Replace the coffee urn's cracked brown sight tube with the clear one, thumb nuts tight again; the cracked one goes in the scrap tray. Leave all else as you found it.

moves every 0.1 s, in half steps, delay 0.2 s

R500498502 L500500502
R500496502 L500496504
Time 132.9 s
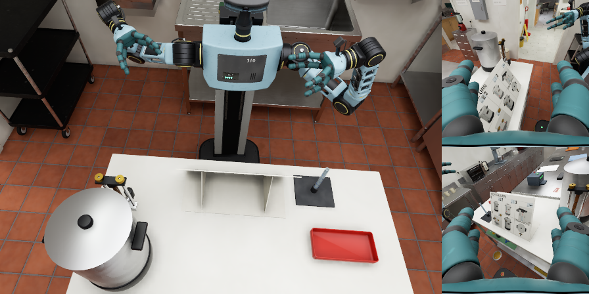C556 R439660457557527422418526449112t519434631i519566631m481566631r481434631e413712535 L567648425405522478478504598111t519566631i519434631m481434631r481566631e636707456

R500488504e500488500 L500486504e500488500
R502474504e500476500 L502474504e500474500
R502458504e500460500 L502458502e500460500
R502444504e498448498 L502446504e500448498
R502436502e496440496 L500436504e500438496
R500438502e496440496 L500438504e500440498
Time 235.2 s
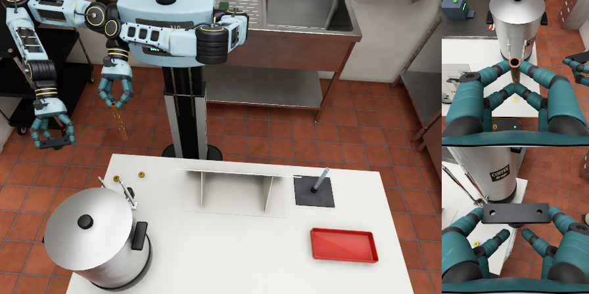C556 R376690391516567427402500479086t519450631i519552632m481521632r481479631e334639499 L426665408495561421400500506007t518511629i519487630m481495627r481505627e500622425

Rt500503500i500497500m500508499r500492499
Rt500516501i500477501m500484500r500516500
Rt500533498i500450493m500456492r500544491
Rt500549489i500429475m500437473r500562473
Rt500544492i500435480m500457480r500542480
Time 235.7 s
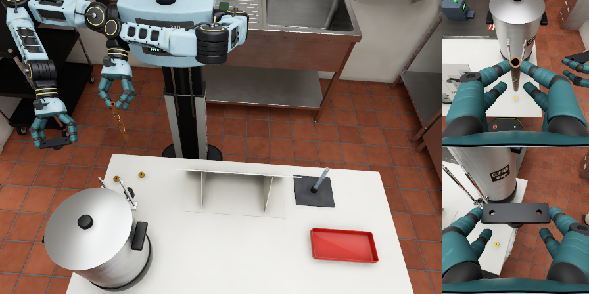C556 R376690391516567427402500479088t519448631i519553631m481547633r481454632e334639499 L426665408495561421400500507007t518512629i519488630m481479631r481521631e500622425

Rt500536495i500444487m500492497r500507498
Rt500528498i500453493m500506503r500494504
Rt500521500i500464498m500515506r500485507
Rt500513501i500476501m500523507r500477507
Rt500506501i499488501m500530505r500471505
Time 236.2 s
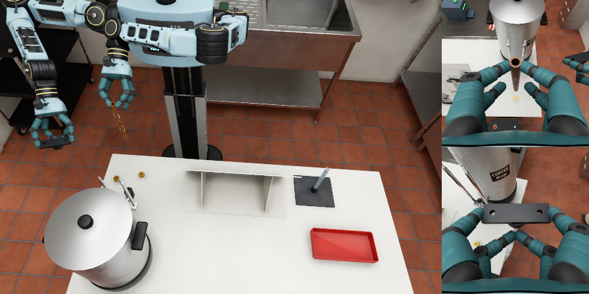C556 R376690391516567427402500479085t519451631i519552632m481506626r481494625e334639499 L426665408495561421400500507007t518512629i519488630m481478631r481522631e500622425

Rt500503501i499493501m500527502r500474502
Rt500501501i499496501m500521500r500479500 B500503500
Rt500501500i499498500m500514499r500486499 B500512500
Rt500507501i499489501m500499500r500501500 B500526500
Rt500524499i499464498m500470496r500529496 B500540499
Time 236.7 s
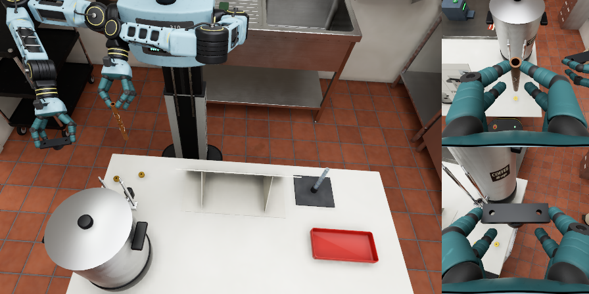C556 R376690391516567427402500479088t519448632i519553632m481542633r481460633e334639499 L426665408495561421400500507007t518512629i519488630m481478631r481522631e500622425

Rt500541494i500439485m500444483r500555483 B501552499
Rt500548489i500430475m500442473r500557473 B501560499
Rt500542493i500436481m500470486r500530486 B501563499
Rt500534496i500444488m500497500r500502500 B500562499
Rt500527498i499454494m500507504r500493504 B500557499
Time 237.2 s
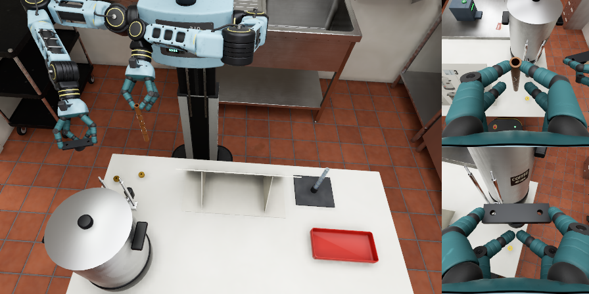C556 R398689390516567427402500479084t519451631i519552632m481505625r481495625e355640497 L448665407495561421400500507007t518512629i519488630m481478631r481522631e523622423

Rt500519500i499465498m500515506r500485506 B500549499
Rt500512501i499477500m500524506r500476506 B501537499
Rt500505501i499489501m500530504r500470504 B500523500
Rt500501501i499495501m500528502r500472502
Rt500501501i499497501m500521500r500480500
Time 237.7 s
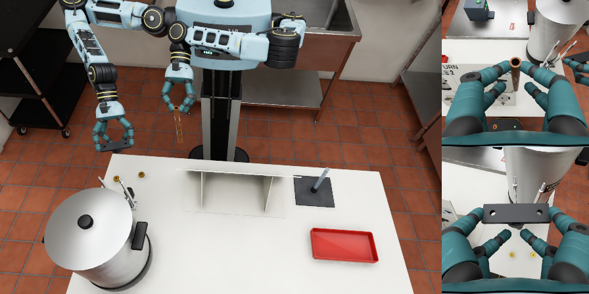C556 R425689388515567427402500480086t519450631i519552632m481519631r481482631e383639496 L475665405494561421400500507007t518512629i519488630m481478631r481522631e548622421

Rt500501500i499498500m500513499r500488499
Rt500509501i499487501m500496500r500504500
Rt500526499i499461497m500466495r500533495
Rt500543493i499437483m500442481r500557481
Rt500549489i500429474m500443473r500556473
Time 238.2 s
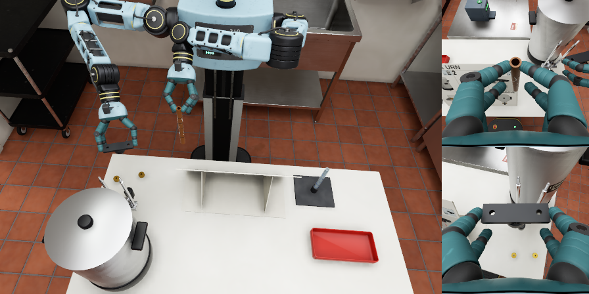C556 R425690388516567427402501479088t519448632i519553632m481547633r481455632e385639496 L475665405495561421400500507007t518512629i519488630m481478631r481522631e550622421

Rt500541493i499436482m500474488r500526488
Rt500534496i499445489m500498501r500501501
Rt500526499i499455495m500508505r500492505
Rt500519500i499466498m500516506r500484506
Rt500511501i499478501m500525506r500476506
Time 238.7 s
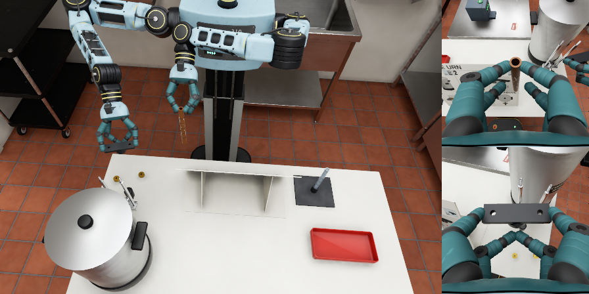C556 R427690388515567427402500479085t519451631i519552632m481506626r481495625e385639496 L477665404494562421400500507007t518512629i519488630m481478631r481522631e551622421

Rt500504501i499490501m500530504r500470504
R504500501t500501501i499495501m500527501r500473502 L505500503
R502508502t500501500i499497500m500520499r500480500e500510500 L503508504e498510500
R501524504i499497500e500526500 L501524504e498526500
R501540504t500513501i499481501m500490500r500511500e500542500 L500542502e498542500
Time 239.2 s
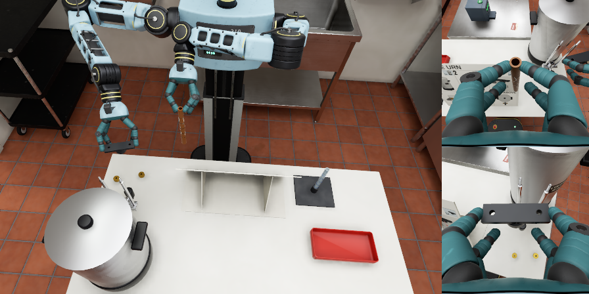C556 R427690388515567427402500479088t519448632i519552632m481538634r481463633e385640496 L477665404494561421400500507007t518512629i519488630m481478631r481522631e551622421

R503556504t500530499i499455495m500460494r500540493e500554498 L502556502e498554498
R504560501t500547491i499432479m500439477r500561476e499554496 L504560501e498556498
R504558501t500548489i499430475m500448474r500551474e499554496 L504558501e498554500
R502556502t500550485i500430471m500473480r500526481e500554498 L505556503e498554500
R503552504t500544489i499437479m500488492r500511493e500554500 L503552504e498554500
